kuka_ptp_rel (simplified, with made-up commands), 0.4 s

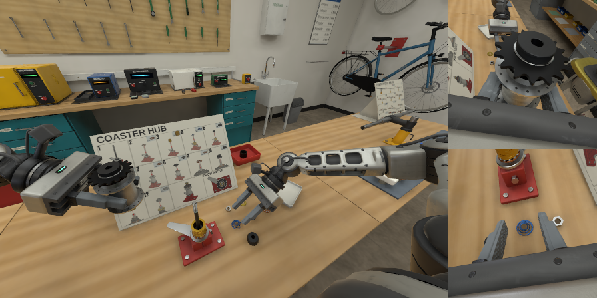R joints 64 80 -92 114 -50 47 -85, 338 -211 54, 1 77 -64, 100 -2 0, 47. L joints 74 46 -73 97 -37 70 -74, 390 43 235, -37 -85 -37, -92 40 0, 48. Torso joints 433. Base. Camera 119 -40 475, 74 -38 -56, -45 -89 0

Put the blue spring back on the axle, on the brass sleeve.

R: PTP_REL {A1 -1.41, A2 -0.10, A3 -0.61, A4 -0.38, A5 0.17, A6 -1.47, A7 -1.55}
L: PTP_REL {A1 0.01, A2 0.07, A3 0.01, A4 0.15, A5 -0.01, A6 -0.07, A7 0.05}
L: GRIP(38.2)
